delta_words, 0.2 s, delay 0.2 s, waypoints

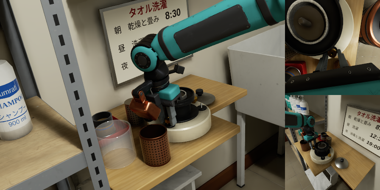R 6 445 805, 9 99 10, 76 0 -66, 31. Camera 518, -6 40 91, 99 16 0

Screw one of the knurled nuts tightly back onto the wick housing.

R right 3 near 1 ccw 34
